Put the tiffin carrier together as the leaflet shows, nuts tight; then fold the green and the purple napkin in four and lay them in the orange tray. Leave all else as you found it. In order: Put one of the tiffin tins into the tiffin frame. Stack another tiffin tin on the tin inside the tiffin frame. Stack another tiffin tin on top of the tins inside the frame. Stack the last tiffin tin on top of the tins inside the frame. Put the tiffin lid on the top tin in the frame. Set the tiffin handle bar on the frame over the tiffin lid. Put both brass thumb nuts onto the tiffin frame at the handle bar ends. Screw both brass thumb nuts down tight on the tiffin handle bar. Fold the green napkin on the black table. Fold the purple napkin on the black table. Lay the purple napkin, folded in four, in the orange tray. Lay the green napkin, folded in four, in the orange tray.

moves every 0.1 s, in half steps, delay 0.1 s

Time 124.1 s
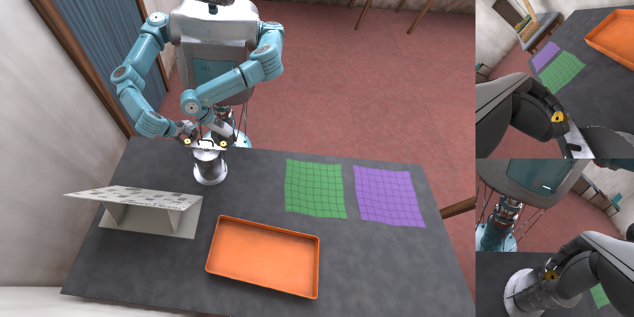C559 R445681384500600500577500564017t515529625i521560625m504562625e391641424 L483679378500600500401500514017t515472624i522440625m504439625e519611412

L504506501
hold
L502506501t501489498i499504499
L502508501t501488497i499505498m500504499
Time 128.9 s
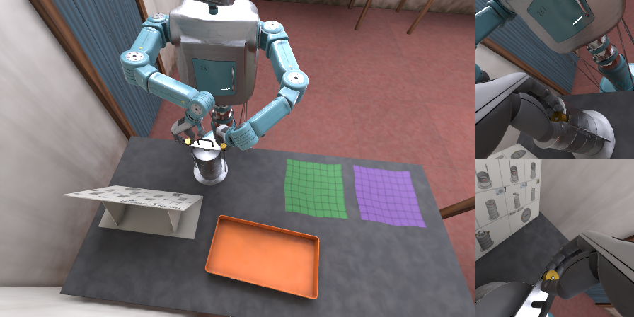C559 R445682383510600499401510508016t514529625i521559625m504562625e407624421 L483683380489599501561508421016t514471624i521441625m503438625e546634410

R503500500t500501500i500499500m500499500 Lt500499500i499500500m500501500
R503496500t500499500i500501500m500501500e502486501 L501494498t500501500i500499500m499499500
R501486498t500499500i500502500m500501500e504476501 L501486498t500501500i500498500m499498500
R503478500498486499500t500498500i500502500m500502500e496464505 L500476500501488498500t500502499m500498499
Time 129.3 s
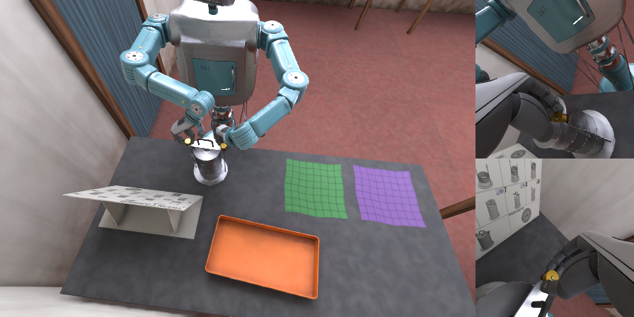C559 R445682383510599499401510507019t514527625i522560625m504563625e407622421 L483682380489599501561508421020t514472624i522439626m503437626e546634410

R503472500496458499500t500497500i500503500m500502500e479450511 L500470500504460498500t500502499i500498499m500498499
R500474500491428498500t500493499i500508500m500508500e459448514 L498474499507428498500t500506500i500491500m500492500
R500486500489406501500t501495499i500509500m500506500 L498486499510404497500t501504501m501493500
R502498501489396501500m500504500 L496496499511396499500
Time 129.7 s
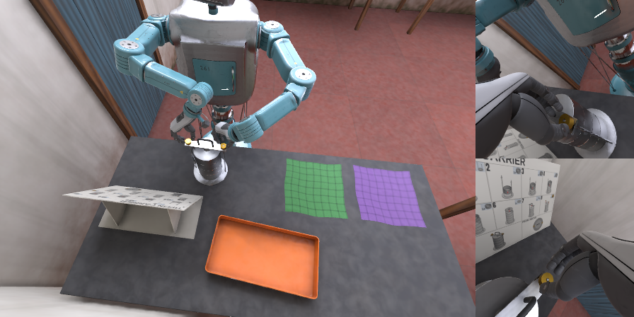C559 R445676383511599499405510469030t514523625i522566625m504569625e399612424 L483677379491600501586508450029t514476624i522433625m503431626e559631414

R502500501490398500500t501500500 L496498499512398501500
R500500503492406501500 L498500499510406500500e557460531
R500498503492416501500 L498500499507416500500
R500500500492426501500 L498500499507424500500
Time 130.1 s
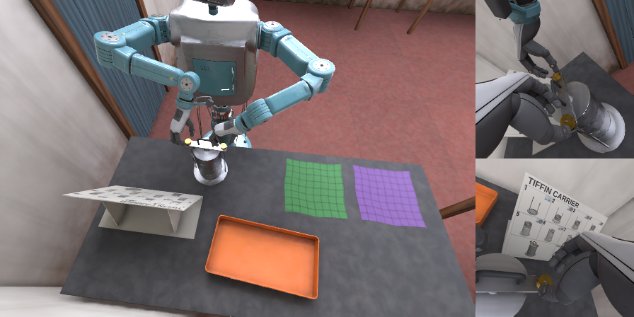C559 R446676383510599499450505414034t515522624i522571625m504571625e383611429 L482676379491600501598509520034t515478625i522429626m504428625e571624421

R500502500493430500500 L498500499509428502500
R500500500493430500500 L498500499508430499500e492444507
R500500500493430500500 L497500500508430499500
R499500502493430502500 L498498499507428500500
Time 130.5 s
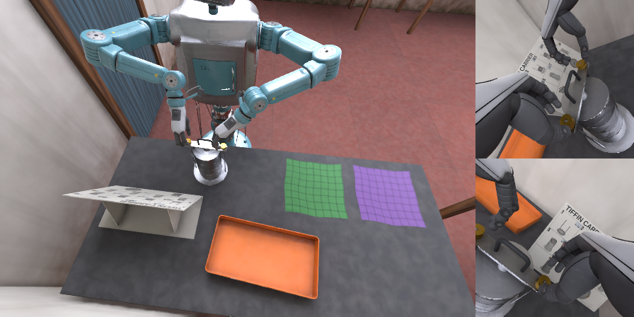C559 R446676383510599499501499400034t515522624i522571625m504571625e371615434 L482676379490600502575506566034t515478625i522429626m504428625e570614422

R499500502493428502500e462506526 L500498497507426500500e469482488
R500502500493426500500 L501500496507424500500
R500500500493424500500 L500500497508422499500
R499500502492424501500 L498500499508424499500e440484479
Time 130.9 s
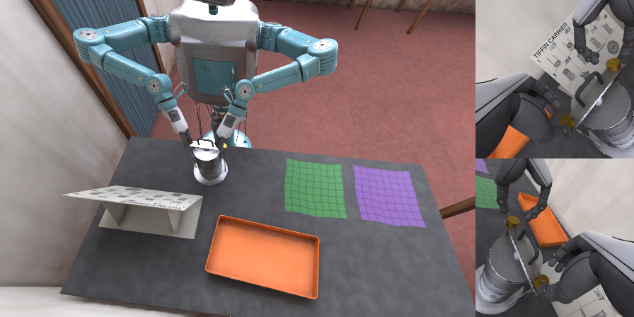C559 R446677384510600500552495415034t515522624i522571625m504571625e364616439 L482676379489599502529502596034t515478625i522429626m504428625e562611419

R500500500492426501500 L500500497507426498500
R500500500492430501500e494558495 L501500498507428498500
R500500500492424501500e508586483 L501500498508424499500
R499500502492412501500e524594476 L501500498508412499500
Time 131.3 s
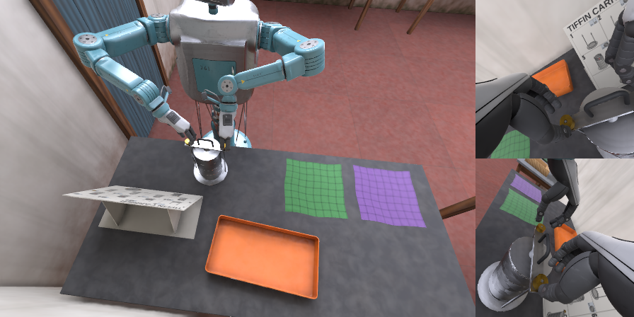C559 R446676384509600499588491453034t515522624i522571625m504571625e364628437 L482676378489599502475496597034t515478625i522429626m504428625e549608415

R499502502489400501500 L500502500508402499500
R499510502489392501500 L500508500511396499500e414514487
R500512500489392501500 L501512498511396499500e422520490
R502516501489406501500 L503518500510408497500e438524492
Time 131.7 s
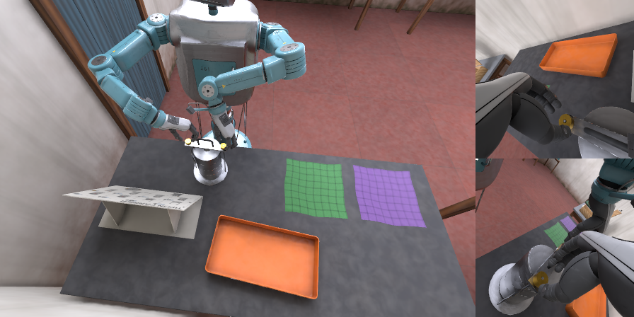C559 R445677384510599499596491525034t515522624i522571625m504571625e377637429 L482677378489599501417490555034t515478625i522429626m504428625e532611411

R500516500492428501500 L502518501507430498500
R499510502496462502500 L502510501503462500500
R500502500498488503500
L500500500500500500500
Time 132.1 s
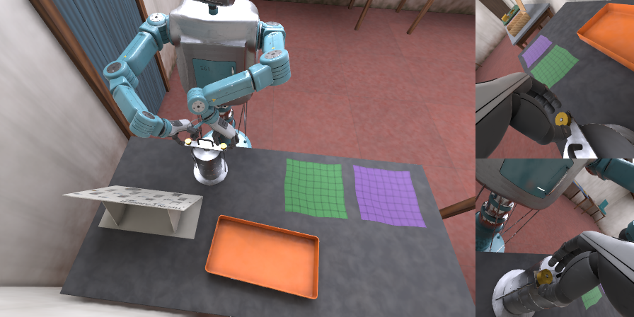C559 R445680384511599499577492563034t515522624i522571625m504571625e386638425 L483680378489599501402489515034t515478625i522429626m504428625e527614411

R500500500
R500502500500500500500
hold
hold
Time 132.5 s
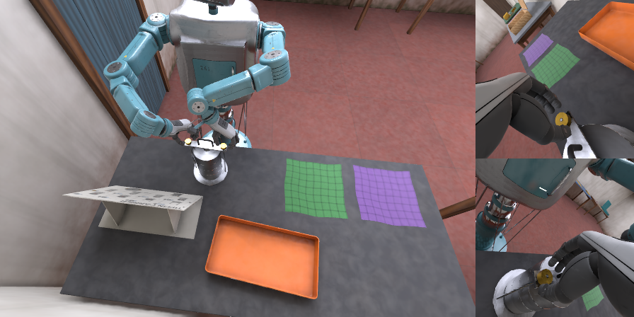C559 R445680384510599499577493564034t515522624i522571625m504571625e386637425 L483680378489599501402489515034t515478625i522429626m504428625e526614411

R499504504t500505500i499498501m500497500 L498506499t500494500i500504500m500504500
R500510507498500499500t500510500i499492501m500491500 L498510499503500500500t500493500i500506500m500510500
R499512504t500505500i500490500m500495500 L498512499t500493500m500507500
R500508503i500493500m500495500 L500508500t500499500i500506500m500505500
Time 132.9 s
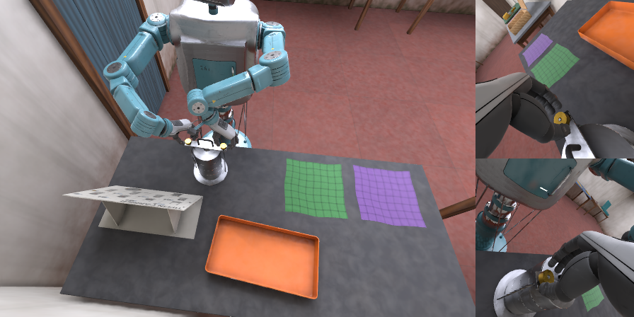C559 R445681385511599498577493564023t515527625i521566626m504565625e385638426 L482681378490599502402489515024t515473625i522434626m504435626e526615410

Rt500502499i500498499m501500500 Lt500497499i499502500m500500499
Rt501510497i500496498m500498499 Lt501490497i499505498m500502499
Rt501512497i500495498m500498499 Lt501488497i499505498m500502499
Lt501488497
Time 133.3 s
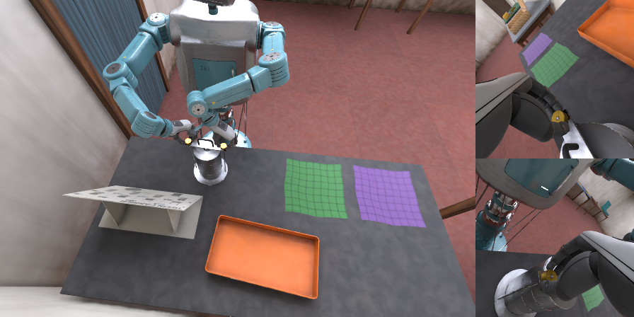C559 R445682385511599498577493564018t515530624i521562625m504563625e385639426 L482682378490599502402489515018t516471624i521438625m504437625e526616410

Rt501511497i499493498m500497499 Lt501487496i500506498m500503499
R503500500500504500500t501513496i499492497m500496498 L502500501500506500500t501485495i500507497m500504498
R503500500503530500500t501515496i499491497 L500500500497530500500t501483495i500509497m500505498
R501500498506560499500t501516496i500490497m500495499 L500500500493560502500t501482494i500510497
R501500498508588499500t501517495 L500500500490586503500m501506498
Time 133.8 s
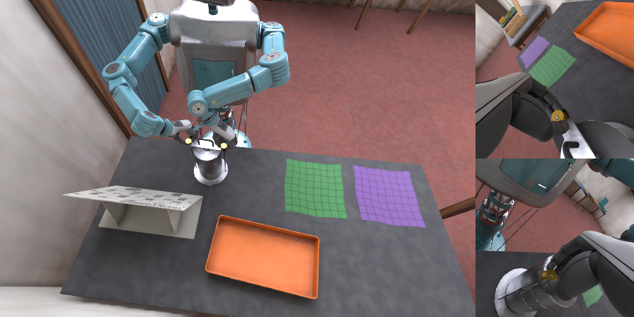C559 R445682385510599498585492551017t515530624i521561625m504563624e379640428 L482682378490599502405489530017t516469624i521438624m504437624e529614411

R501500498511604499500t501517495i499488496m501494498e418492548 L500500500489602501500t500481494i499511497m501507498e568474507
R501500498511602496500t501518494m501493497 L500500500489602501500t501479493i499512496
R501500498510592497500t502521493i499486495m500492497e446462537 L500500500490594503500
R500500497510586497500t503521493 L500500500492586501500m500507497
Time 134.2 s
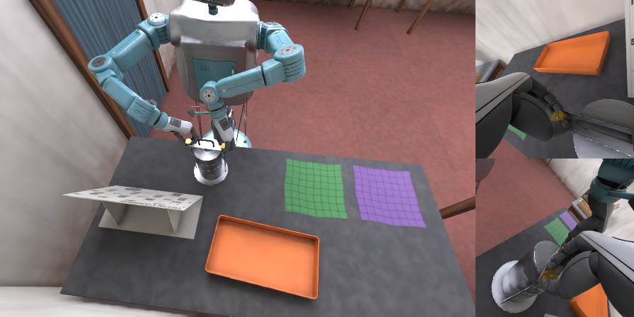C559 R446682385509600498598490482016t514531624i521561625m504564625e364636437 L482682378490599502448493585016t516469624i521439625m504437625e544611413

R500500497510580497500 L500500500492580501500e571496517
R500500497507576498500e491486508 L500500500493576502500
R498500496508578499500 L501500498493578502500
R498502496510584497500 L501500498492582504500
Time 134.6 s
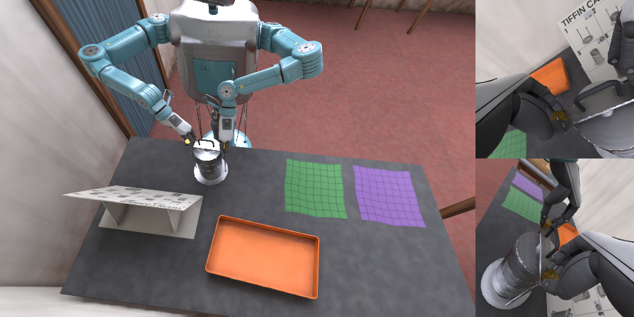C559 R446682385509600498577492437016t515531624i522561625m504563625e361631439 L482682379490600502497498600016t517469624i522439625m504438625e554610415

R498502496508588499500t502519494m501492497 L500500500490584503500e560508524
R497500498508580499500 L500500500490578503500e540494521
R495500496507568498500 L500500500493568502500
R495500496506560499500t502518494i498487495 L500500500496560502500t499480493i499513495m501508497
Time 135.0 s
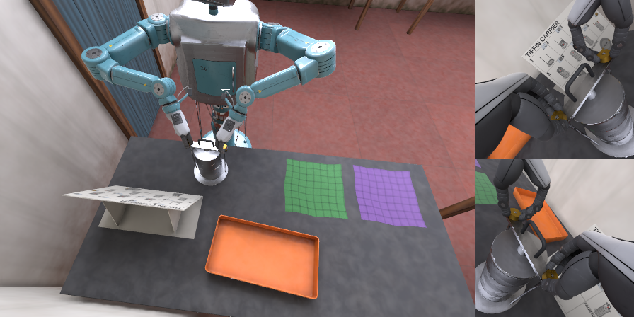C559 R446682384510600499522497402016t515531624i522561625m504563625e368632434 L482682379490600502559504581016t517468624i522438625m504437625e567611421

R496500499506560499500i498488496m500493498 L501500498493556502500
R497500498507560498500m500494498 L500498497493558502500e517536501
R498500499508560499500t501518494 L501498498493560502500e521570496
R498500499507560500500 L501500498493560502500e513584493
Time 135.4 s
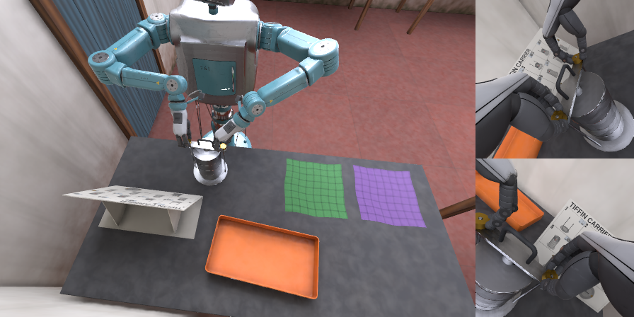C559 R446682384511599498478501402016t516530624i521561625m504562624e377632429 L482682379490600502587507548016t516468624i522438625m504436625e570618421

R497500500507564500500 L501500498493564502500t500487497i499509497m500508497e502590491
R497502500510578497500e564486473 L502500501490580503500t500487496e477598484
R497502500512594497500t501517494i500489496e579452473 L502500501489596501500t500486496i499510496m500509496
R497502500511604499500m501496499e588432477 L504500501488606503500t500484495i499512496
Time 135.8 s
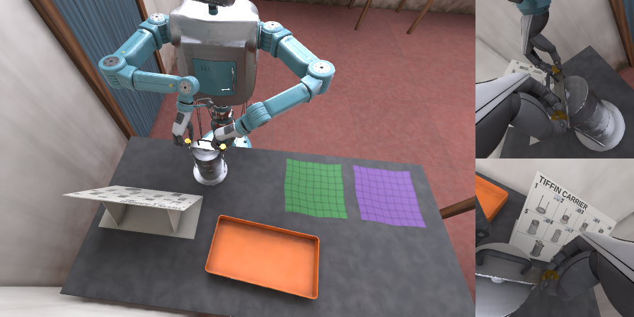C559 R445682384511599499438506422016t516530624i520560625m504562624e386631425 L482682379490600502599509506016t515468624i522438625m504436626e568633419

R498502503511608499500t501518494e587434486 L502500501488610503500t501483494i499513495m501510495
R499500502510598497500t501520494m500495499e573452493 L502500501490600503500
R499500502508580499500t502522493i499490496e555476497 L500500503492582501500i499512496
R500500503504548498500 L499500502494548501500t502481494
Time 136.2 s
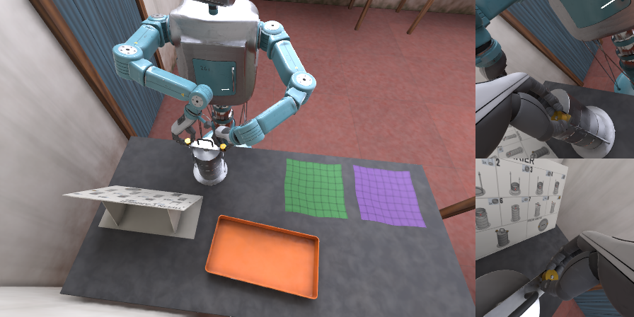C559 R445682384510599499401510486017t514529624i521559624m504562624e403618422 L483682379489599502576509435016t515468624i521439625m504436625e551637412

R502500501501518498500t503521493 L499500502497518500500
Rt503519494i499490497
hold
Rt502515495i499492497m501495498 Lt501484495i499509497m500508497
